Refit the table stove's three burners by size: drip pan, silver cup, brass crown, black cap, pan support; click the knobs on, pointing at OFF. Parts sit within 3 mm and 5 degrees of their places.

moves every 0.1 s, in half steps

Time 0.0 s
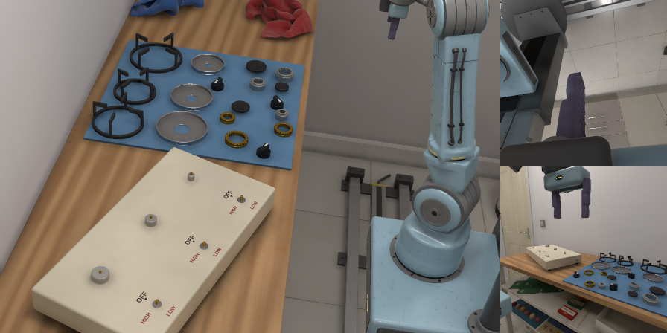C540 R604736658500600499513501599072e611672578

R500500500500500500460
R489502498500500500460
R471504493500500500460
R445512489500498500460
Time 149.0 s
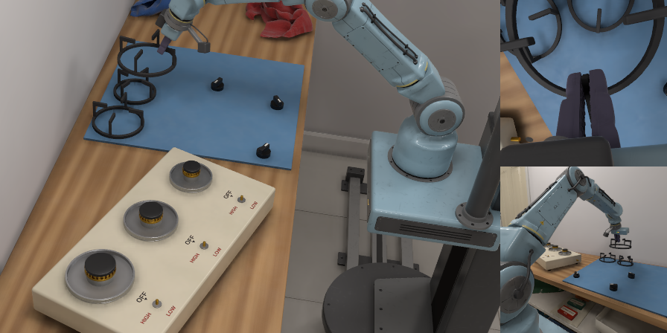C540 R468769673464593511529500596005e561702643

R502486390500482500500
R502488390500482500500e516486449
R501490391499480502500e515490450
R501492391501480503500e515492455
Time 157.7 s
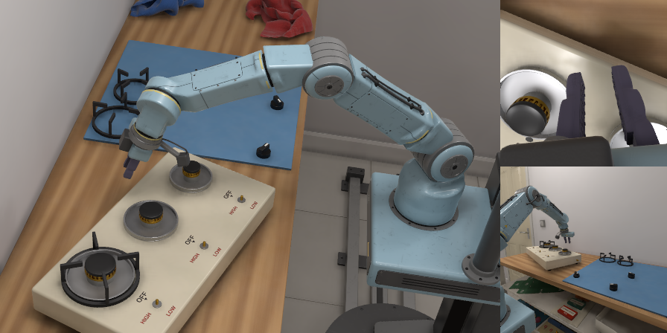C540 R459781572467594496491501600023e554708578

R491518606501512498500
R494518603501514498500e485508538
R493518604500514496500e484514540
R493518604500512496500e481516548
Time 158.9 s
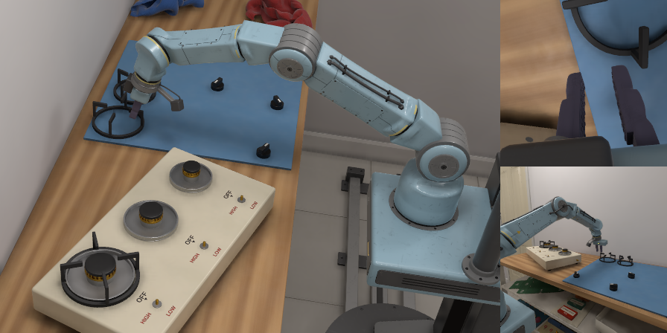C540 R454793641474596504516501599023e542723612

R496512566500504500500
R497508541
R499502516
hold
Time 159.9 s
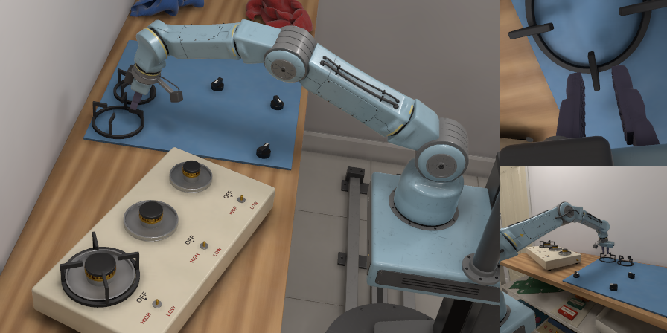C540 R454795650474596504518501598023e541728618

hold
hold
R491506499
R484512499
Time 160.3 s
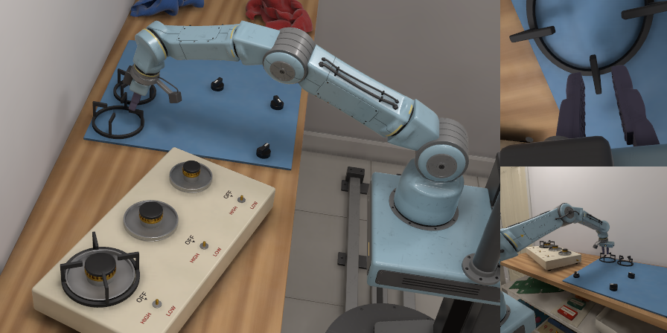C540 R452796650474596504518501598023e541729619

R488524500
R496526500
R498524499
R499518502500500500488
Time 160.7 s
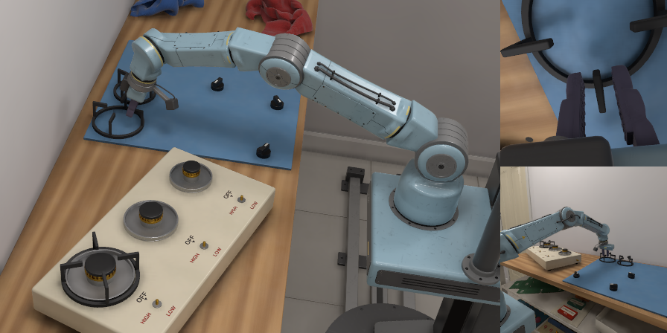C540 R451801650474596504518501598023e539733619

R501510506
R502504511
hold
hold
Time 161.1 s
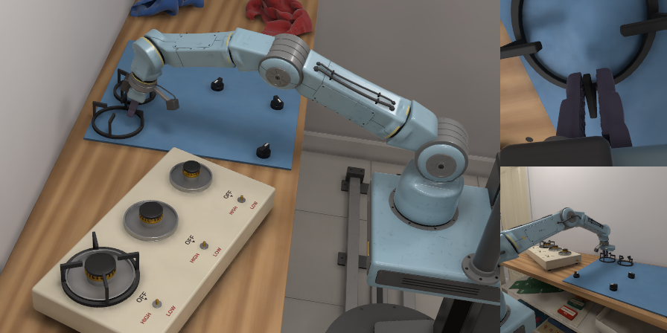C540 R452802652474596504518501598011e539734620

R500498500500500500489
hold
R500500500
hold
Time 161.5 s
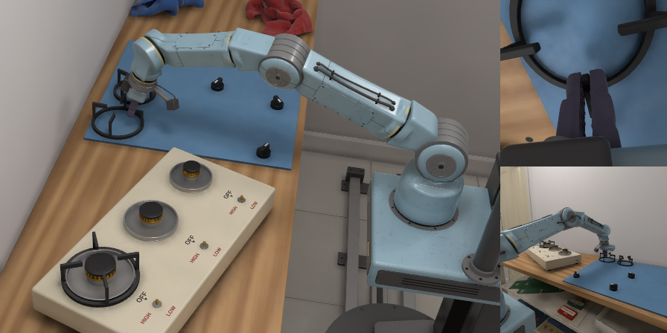C540 R452802652474596504518501598006e539734620

hold
hold
R500496500
R502480497
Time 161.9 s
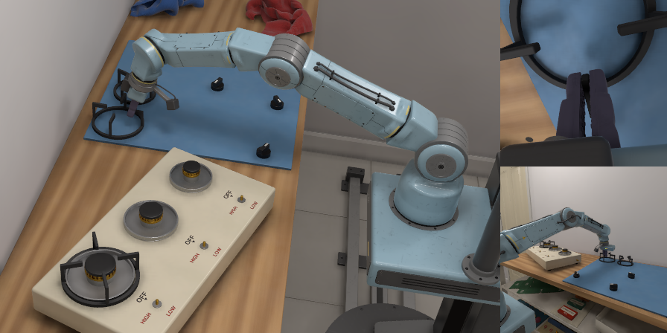C540 R452802652474597504518501598005e539734620

R502462489
R511448460500496500500
R522444429500492500500
R528444408502488501500
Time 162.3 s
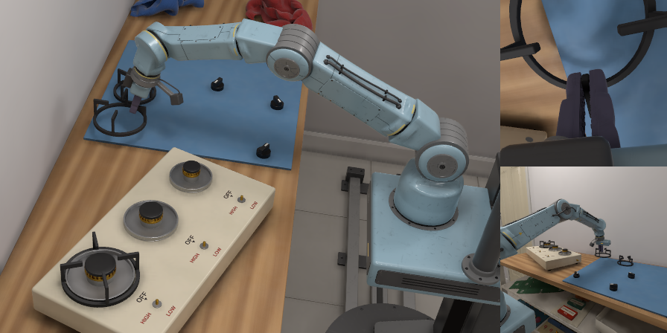C540 R455791641474597503514501599005e542724614

R531448403502486501500
R531456403500486500500
R530458401499486502500
R531460399499484502500e537448443
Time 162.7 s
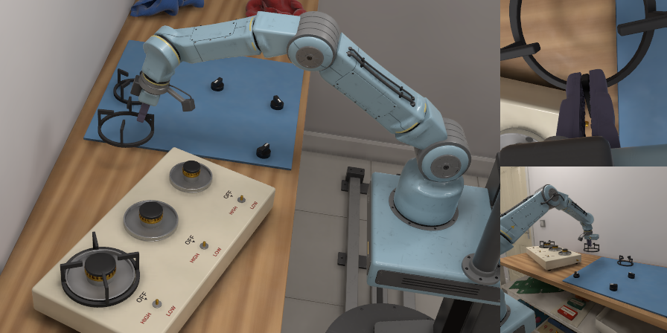C540 R461782619473596500503501600005e550709602

R531462399500484500500e536456444
R531466399500484500500
R531468399500482500500
R531470399500482500500
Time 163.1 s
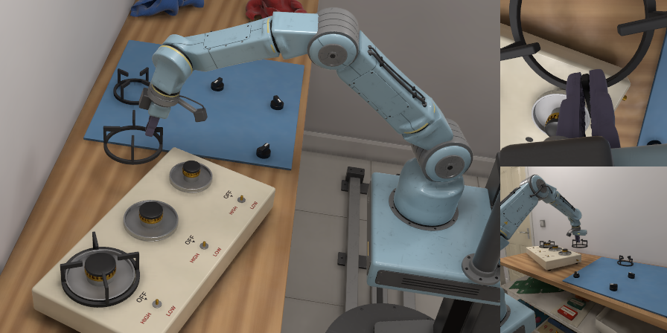C540 R468775597474597497490500600005e558701591

R532472397500484500500
R534474396500484500500
R533478393499484502500
R533486393499484502500
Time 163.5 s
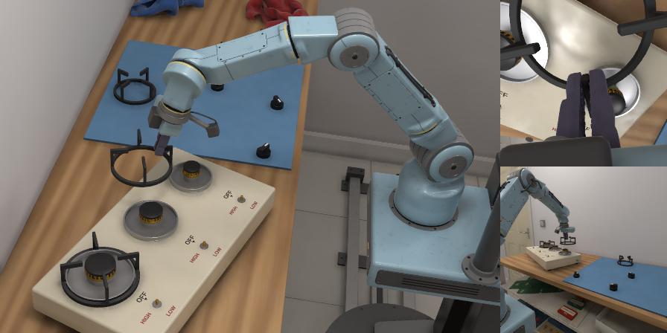C540 R475770574474596494479501598005e565695583

R533492393500484500500
R530508401500488500500
R527522410499490502500
R518534438499492502500
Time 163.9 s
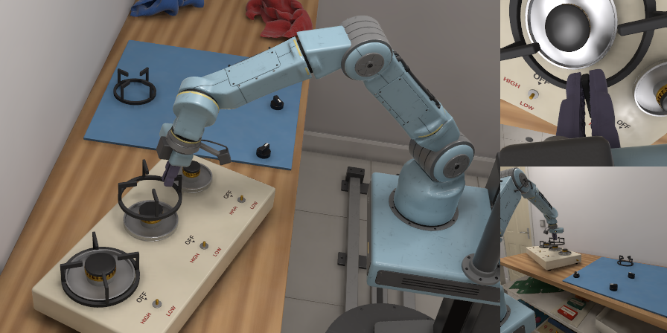C540 R481773554475596492470500595005e569694574

R511538469
R504524490
R501508498
hold
hold
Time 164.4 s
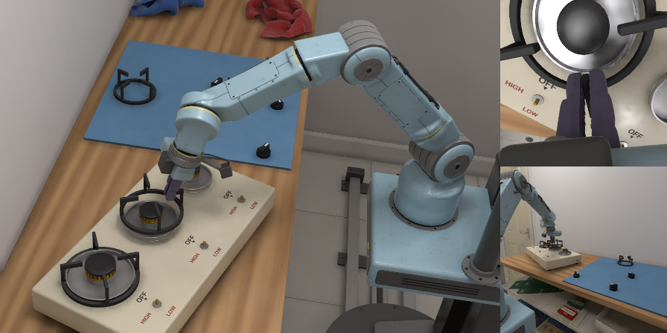C540 R482778551475596491469501595005e568695572

hold
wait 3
R501508503
R499520502500502500500
R499528502
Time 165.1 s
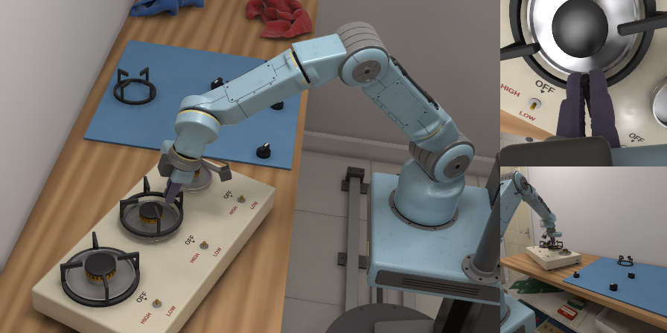C540 R482781551475597492470501595005e567696572

R500528500501502503507
R500522500
R500514500500500500500
R500506500
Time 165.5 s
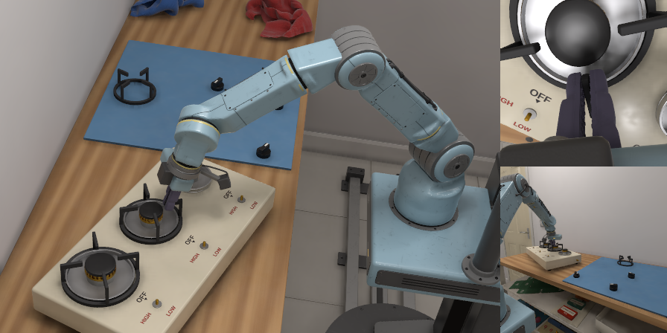C540 R482785551475596492470500595006e566698571

hold
hold
R500502500500500500511
hold
R500502500
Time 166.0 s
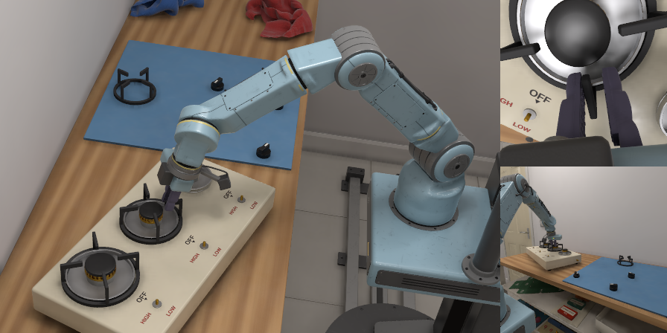C540 R482785551475596492470500595017e566698571

hold
R501498498
R500494496
R500482496
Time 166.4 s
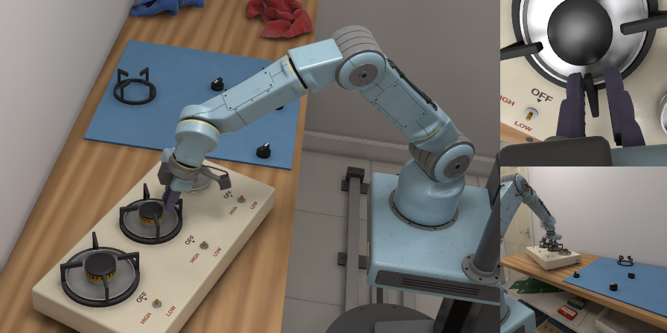C540 R482785551475596492470500595017e566698571

R501466498
R499460516500502500500
R491462547500504500500
R484474577499510502506
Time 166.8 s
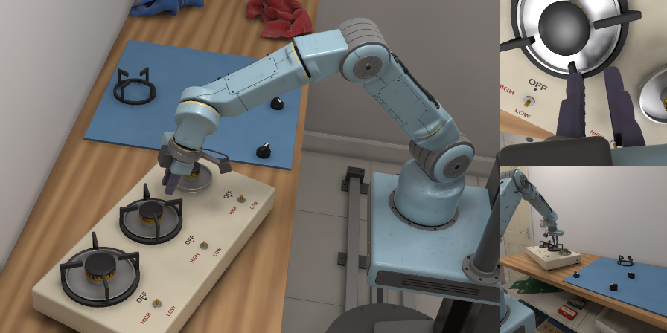C540 R481776558474596492472500596017e568695573

R480488599499514502500
R479500607499518502500e489498536
R478508609499520502500
R480512609501520503500
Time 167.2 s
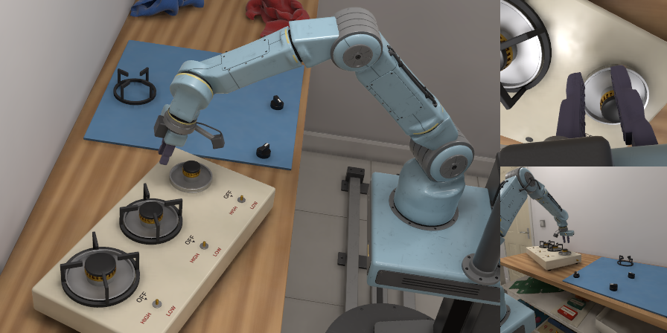C540 R476777581472596495486501599023e566694582

R478514612501522503500
R479514610500524504500
R478516609500524504500
R479516607501522503500
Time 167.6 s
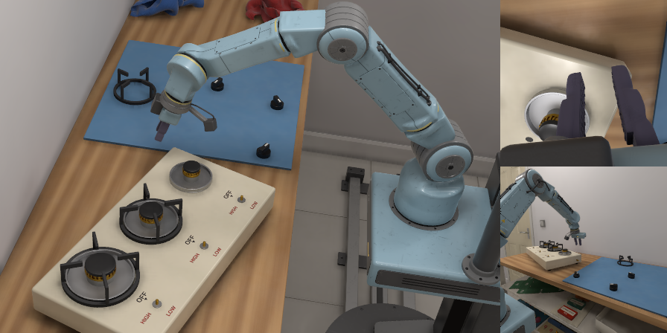C540 R472780605469595500503501600023e562697591

R478518609501524503500
R478518609501524503500
R479518607500524504500
R480520609500524504500
